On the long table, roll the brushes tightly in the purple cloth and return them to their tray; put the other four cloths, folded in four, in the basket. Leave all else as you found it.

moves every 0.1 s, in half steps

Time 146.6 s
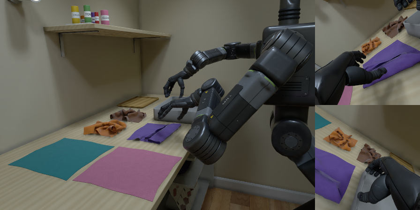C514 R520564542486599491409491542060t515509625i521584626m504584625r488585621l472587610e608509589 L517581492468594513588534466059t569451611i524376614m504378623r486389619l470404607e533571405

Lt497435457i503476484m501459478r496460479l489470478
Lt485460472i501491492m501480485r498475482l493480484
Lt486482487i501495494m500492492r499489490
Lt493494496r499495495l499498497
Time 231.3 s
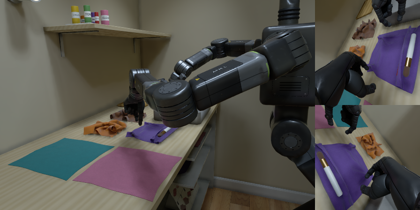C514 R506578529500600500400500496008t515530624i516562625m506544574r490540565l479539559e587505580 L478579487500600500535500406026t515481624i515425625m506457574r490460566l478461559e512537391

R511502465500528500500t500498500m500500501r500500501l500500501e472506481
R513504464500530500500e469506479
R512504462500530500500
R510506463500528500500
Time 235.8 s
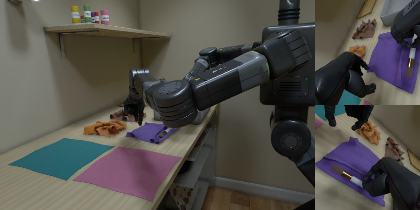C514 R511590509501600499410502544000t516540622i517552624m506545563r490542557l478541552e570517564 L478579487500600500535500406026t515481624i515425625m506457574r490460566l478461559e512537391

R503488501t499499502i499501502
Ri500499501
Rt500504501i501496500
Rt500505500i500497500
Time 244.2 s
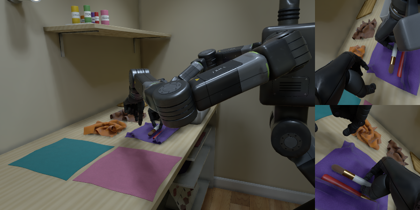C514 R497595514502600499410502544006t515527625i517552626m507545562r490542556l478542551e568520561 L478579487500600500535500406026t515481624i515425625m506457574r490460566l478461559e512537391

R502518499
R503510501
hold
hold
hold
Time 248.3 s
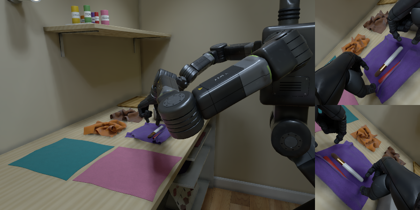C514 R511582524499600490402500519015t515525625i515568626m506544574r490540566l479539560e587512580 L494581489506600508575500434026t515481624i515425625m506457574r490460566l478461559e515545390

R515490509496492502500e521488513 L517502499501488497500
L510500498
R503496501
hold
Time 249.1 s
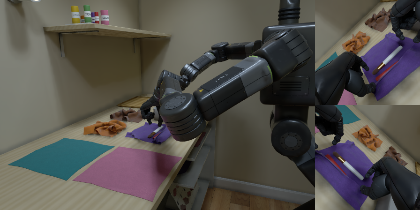C514 R512582525500599488401502517012t515528624i515565626m506544574r490540566l479539560e589510581 L496582488507599508578500437022t515479624i515427625m506457574r490460566l478461559e516546390

R499504492495504493500t500501499i500498499m500500501r499500500l500499500 L504510489501494497500t500490498i501510498m500500498r500500499l501500499
R499506492494504492500t500499501i499503501m500500501r500500501 L503512488501492497500t500498500i500503500m500499500r500500501l501500500
R499506492494504492500r500500501l500500501 L505514487499494498500t499498501m500500501
R498508490494504492500 L505516487501494497500t499500501i499500501r500500501
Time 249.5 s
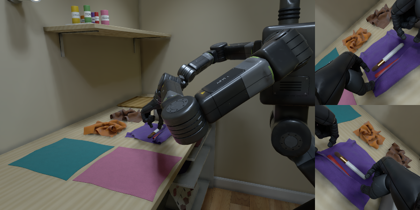C514 R511583523505599484402508519009t515529624i515564626m506544574r490540566l478539559e587511580 L496585486509599509581498441015t515474624i516432625m506456574r490460566l479461559e518548388

R498508490492506491500 L505516487501494497500t500498500i500502500
R498508490492506491500 L505518487501494497500t501486496i501514496m500500498r500500498l500499498
R498510490493506490500 L504518489499494498500t501500500i500501500m500499500r500500499l500499500
R498512490493504490500 L505522491499494498500t501493499i501506499m500500499r500500499l500500499
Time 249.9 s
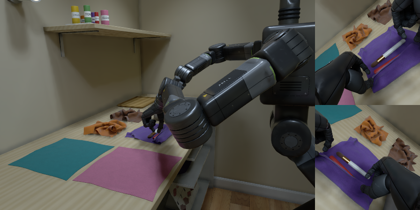C514 R511586521511597479404516523010t515529625i515564626m506544574r490540566l478539560e585512578 L497589484510599510583497444003t516466622i516440623m506457573r490460565l479460558e519549386

R498514490493504490500 L503522492t499506502i499495502m500500501r500500501l500501501e503504492
R498518490493504490500 L502520495t500498500i500502500m500501500r500500501
R498522490494506492500 L502518495t499505501i499496501m500500501l500500501
R499524494496504495500 L503516497
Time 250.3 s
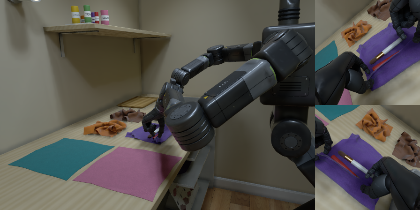C514 R510590518518595473406525525010t515529625i515564626m506544574r490540566l478539560e582514576 L497594482510599510584497446008t515469624i516437625m506457574r490460566l479461559e520550385

R500526496e492510492 L501516497
R503526497 L502514499
R501522497500500500500 L502512499
R502514499 L502508499
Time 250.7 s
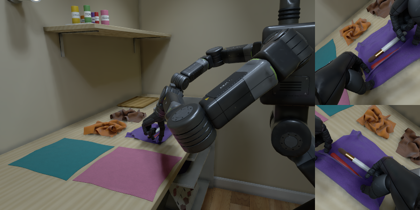C514 R510596518518594473407525525010t515529625i515564626m506544574r490540566l478539560e581517575 L497597482510599510584497446011t515472624i515435625m506456574r490460566l479461560e521552385

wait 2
R502498499
hold
R502500499t500507500i501494500 Lt500494500i500504500
R502502499
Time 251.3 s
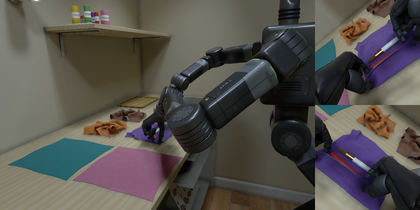C514 R510596518518594473407525525005t515532625i516561626m506544574r490540566l478539560e581517575 L497597482510599510584497446007t515469624i515437625m506456574r490460566l479461560e521552385

Rt500507500i501493500 Li500504500
Rt500506500i501493500 Lt500496500i500504500
Rt500506499i500498499 Lt500496500i500504500
Rt500507499 Lt500496500i501505500
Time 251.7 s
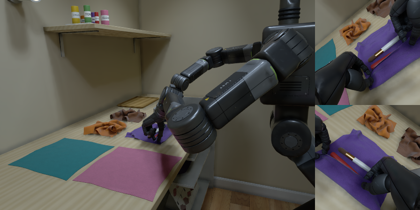C514 R510596518518595473407525525000t516537625i516557626m506544574r490540566l478539560e581517575 L497597482510599510584497446000t515464624i516441625m506456574r490460566l479461560e521552385

Rt500508499 Lt500496500i501505500
Lt500496500i501505500
Rt500506499i500501500 Lt500496500i500505500
Rt500504498i501497499 Lt500495500i500505499
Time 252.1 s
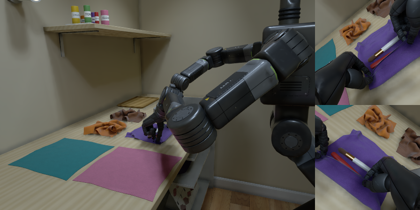C514 R510596518518594473407525525000t515542625i516558625m506544575r490540566l478539560e581517575 L497597482510599510584497446000t515461625i516446626m506456574r490460566l479461560e521552385

Rt501511495i502489496m500500497r500500498l501500498 Lt500494500i501506499
Rt502518492i503482493r500500497 Lt500493499i501507498
Rt502520491i503481492m500500497r500500497l501501497 Lt501493497
Rt502520492m500500497r500500497 Lt502485494i503516494m500500497r500500498l500500498
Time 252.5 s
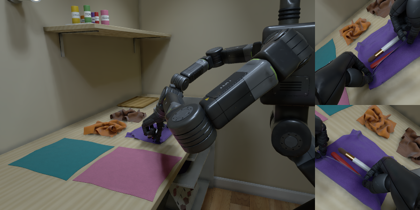C514 R510596518518594473407525525000t515542624i516556625m506544571r490540563l479540557e581517575 L497597482510599510584497446000t515461626i516447626m506456574r490460566l479461560e521552385

Rt501514495i502487496m500500497r500500497l501500498 Lt502477491i504522491r500500497l501500497
Rt500509497i501492498m500500497r500500497l500500498 Lt502475490i504523490m500500497r500500497
Rt501511496i502491497m500500497l500500498 Lm500500497r500500497l501499497
Rt501512495i502490496m500500497r500501498 Lm500500497r500500497
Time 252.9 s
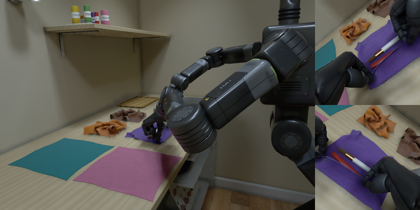C514 R510596518518595473407525525000t515542624i516556625m506544568r490540560l479540554e581517575 L497597482510599510584497446000t515460625i516447626m506456570r490460562l479460556e521552385

Rt501514495i502489496l500501499 Lm500500497r500500497l500500498
R502498499t501515494i502487495 L500494500m500500497r500500497l500500498
R502494499t501516494i502486495m500500499r500501499l500501499 L501488502m500500497l500500498
R502488499t501517493i502485494 L499482503m500500497r500499497l500499498
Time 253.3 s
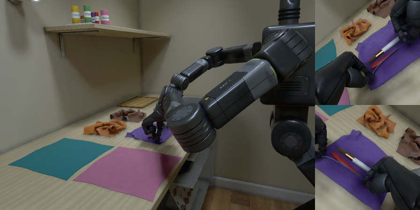C514 R510595518518594473407525525000t516542624i517556625m506544566r490541559l478541553e581517575 L497596482510599510584497446000t515460625i516447626m507456566r490460559l479460553e521551385

R502482499t501518493i502484494m500500499r500501498l500500499 L499480503m500500497l500499498
R502480499t502519492i503483493m500500498 L497478503
R503480501t502520492l500500499 L497478503m500499498r499499499l500499499
R501480502t502521491i503482492m500501498r499501499l500501499 L499480503
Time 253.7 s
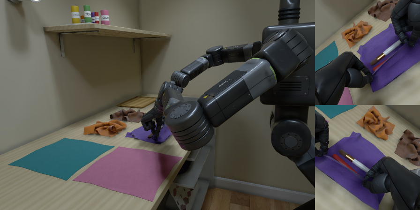C514 R510592518518595473407525525000t516542624i517556625m506544564r490542557l478541552e581515575 L496592483510599510584497446000t515460625i516447626m507456563r490459557l478459551e520550386

R501482502 L498482501r500499499
R500488500r500501499 L498488501r500498499
hold
hold
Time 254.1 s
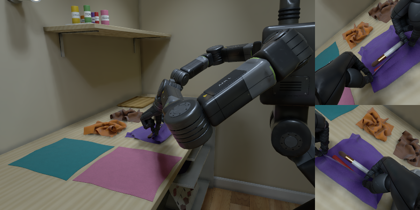C514 R510590518518594473407525525000t515542624i516556625m506545563r490543556l478542552e581514575 L496590483510599510584497446000t515460625i516447626m507455563r490457556l478458551e519549386

hold
hold
R498498501501500502500 L498498501499500498500
R493498503502500504500l500500499 L494496502498500496500
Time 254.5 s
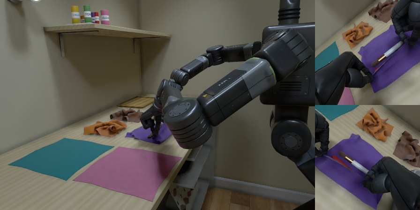C514 R510590518518595473406525525000t515542624i516556625m506545563r490543556l478542551e581514575 L496591483511599510584496446000t515460625i516447626m507455563r490457556l478458551e519549386

R492498506501502506500 L493496505498500496500
R490498507 L493498505498500496500
R490498507502502506500 L493498505498500496500
R489498505502500506500l501500500 L492496506498500496500
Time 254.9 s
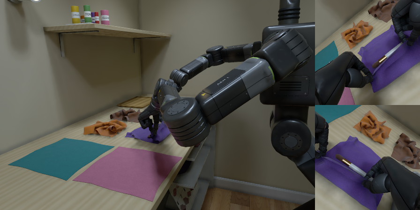C514 R507590519514595474406521526000t515542624i516556625m506545563r490543556l478542551e581515575 L494590484514599508584493446000t515460625i516447626m507455563r490457556l478458551e518549388

R491500504502500506500 L489498505497500497500
R489500505502502506500 L489498505497502497500
R489500505502502506500 L487498506498502496500
R489500505501502508500 L487498506498500496500
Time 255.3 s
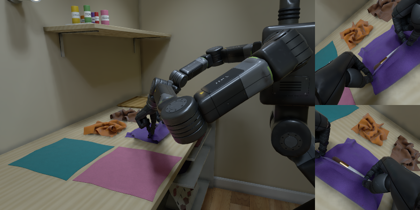C514 R504591520511596475405518527000t515542624i516556625m506545563r490543556l478542551e581516575 L491590485516598506583490445000t515460625i516447626m507455563r490457556l478458551e517548390

R490500507501502508500e497498499 L485500506
R490502507503502507500 L486502508501500502500
R490502507503502507500 L485502506502500506500
R489502505501502508500 L489502505503500507500
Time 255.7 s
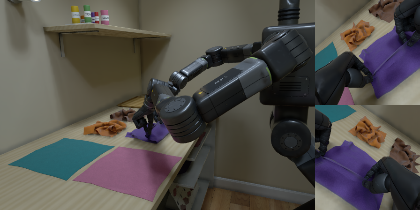C514 R502592522505597477405512529000t515542624i516556625m506545563r490543556l478542551e580516575 L488591487516598507583490445000t515460625i516447626m507455563r490457556l478458551e517548392

R489502505501502508500 L491504504505498507500
R491504504503502507500 L492504506505498507500
R493506503503500507500 L491504504505498507500
R493506503503500507500 L493506503502500506500
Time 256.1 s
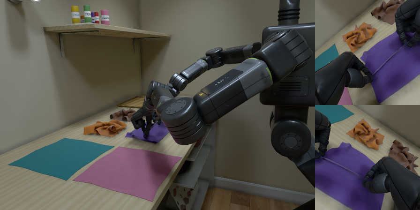C514 R499593523500598478405506530000t515542624i516556625m506545563r490543556l478542551e580518574 L485592488511599510584496446000t515460625i516447626m507455563r490457556l478458551e517549392

R494506502501502508500 L493508503502498506500
R496508502501502508500 L494508502505498507500
R501510502503502507500 L496510502505500507500
R501510502503502507500 L500512500504500505500
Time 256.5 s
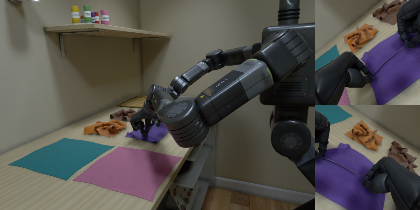C514 R498595523495598480405501531000t515542624i516556625m506545563r490543556l478542551e581521574 L484594489507599512584501446000t515460625i516447626m507455563r490457556l478458551e518551392

R502508499503502507500 L504512498502500506500e504504494
R506508498502502506500 L509512496502498506500e505504491
R511506495502502506500 L511506495
R515504495 L515502494502500504500
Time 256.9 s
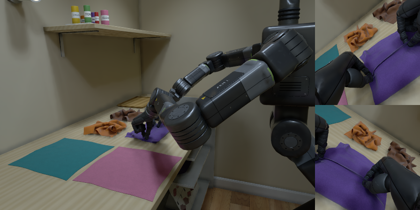C514 R498597523490598482405496532000t515542624i516556625m506545563r490543556l478542551e582523575 L485597488504599514585504447000t515460625i516447626m507455563r490457556l478458551e520552390

R517504495502500504500 L515498494
R517502493 L517498493
R518502492 L515498494
R518502492 L515498494
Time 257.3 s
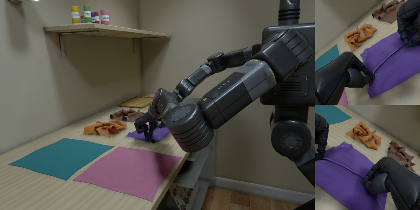C514 R502597522489598482405495532000t515542624i516556625m506545563r490543556l478542551e583524575 L488597487503599515584505447000t515460625i516447626m507455563r490457556l478458551e521553388

R517502493 L513498494
R515500494 L513498494
R511500495
hold
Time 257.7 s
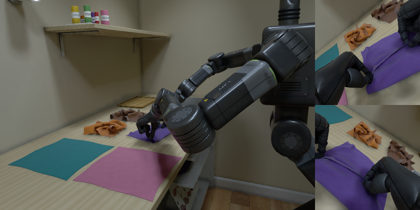C514 R504597521489598482405495532000t515542624i516556625m506545563r490543556l478542551e585525576 L490597486503599515585505447000t515460625i516447626m507455563r490457556l478458551e521553387

hold
hold
L502498499
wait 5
R502500499499500498500 L498494501498500496500
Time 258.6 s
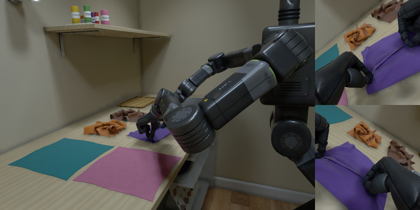C514 R504597521489598482405495532000t515542624i516556625m506545563r490543556l478542551e585525576 L490597486503599514585505447000t515460625i516447626m507455563r490457556l478458551e521553387

R500498500498498494500 L497492503497500493500
R500498500497498493500e490482498 L495488504496500491500
R498496501496498491500e489480496 L495488504494502492500
R498496501498498490500 L493488503493502490500
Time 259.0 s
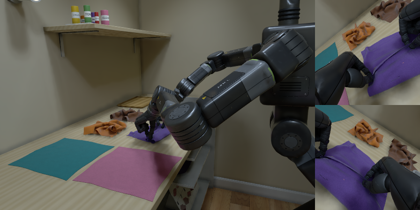C514 R504597521494598480405500531000t515542624i516556625m506545563r490543556l478542551e583522576 L489596486509599511584499446000t515460625i516447626m507455563r490457556l478458551e519551389

R497494499497496488500 L490488507493502488500
R498496501497496488500 L488492507492502486500
R496496502495498489500 L486492508491502489500
R496498502495498489500 L485496511491502489500
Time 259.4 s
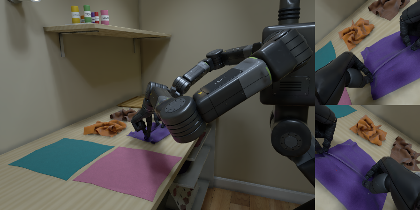C514 R503596521502597478405509529000t515542624i516556625m506545563r490543556l478542551e581520575 L486594488518598506583488446000t515460625i516447626m507455563r490457556l478458551e517548394

R498498501495498489500 L485500511493502488500
R498498501498498490500 L484504509493502488500
R498498501498498490500 L485506506493502490500
R498498501499498492500 L490508507494502492500
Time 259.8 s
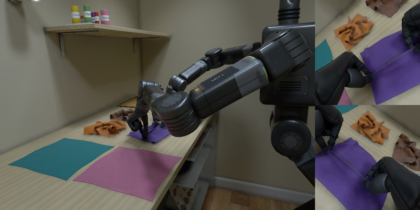C514 R503597521510596475405517528000t515542624i516556625m506545563r490543556l478542551e579518573 L483595489526597500581478445000t515460625i516447626m507455563r490457556l478458551e515547400

R500498500497498493500 L493510503495502493500
R500498500
L500502500
hold
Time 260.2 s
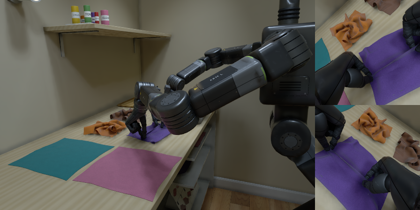C514 R502597521513596474406520526000t515542624i516556625m506545563r490543556l478542551e579518573 L482597490529596498580475445000t515460625i516447626m507455563r490457556l478458551e514546403

hold
hold
Rt502518493i503484493l500500501 L500496500t502479491i504520491m500500501r500500501
R500498500t501506497i501494497m500500502r500498504l501498504 Lt501491496i501508497m500501505r500501502l501501503
R498496501t500492500i499505500m500499506r500496506l501498506 L498496501t500505499i499492500m500501509r500501505l501502507
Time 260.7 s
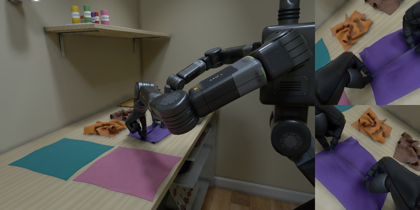C514 R502597521513596474406520526000t516542624i517556625m506545564r490542558l479541553e579518573 L482597490529596498580475445000t515461625i516447626m507456566r490458558l479459553e514546403

R498496501t499487500i498508500m500499506r500498505l501498507 Lt500510499i498488500m500499507r500502505l500501505
R498496501t499486501i498509501 L498496501t500512499i498488499m500500506l500501503
Rt500493501i499505501m500500502r500500502 Lt500508500i499493499m500500502r500500502l500500502
R500496500t500498500m500500502r500500502l500500501 L498496501t500502501i500498500m500500502r500500502
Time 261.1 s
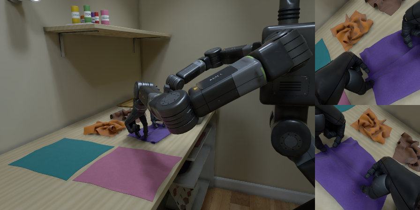C514 R502596522513596474406520526011t515529625i515564626m506544570r490540563l479539559e578518573 L481596490529596498580475445011t515471624i515435625m507456573r490459562l478460558e514546403

R500496500m500500502r500500502 Lm500500501r500500502l500500502
Rm500500502r500500502 Lt500499500i500501500r500500502
R500498500m500500502r500500502 Li500501500r500500502
Rm500500502
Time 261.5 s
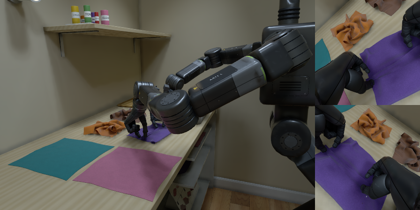C514 R501596522513596474406520526010t515529624i515565626m507544572r490540565l479539559e578518573 L481596490529596498580475445010t515470624i515436625m507456574r490459565l478461559e514546403

Lr500501501
Rm500500501 Lr500501501
hold
hold
R503498497m500500501
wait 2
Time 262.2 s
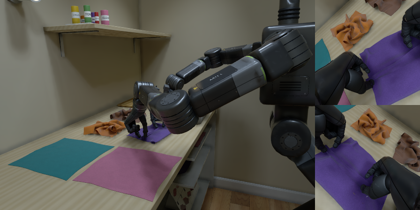C514 R501596522513596474406520526010t515529624i515565626m507544574r490540566l479539559e578518573 L481596490529596498580475445010t515470624i515436626m507456574r490460566l478460559e514546403

hold
R502484499 L500472500500502500500
R502470499 L499448503501504502500
R502460499e499474503 L495446504502512506500
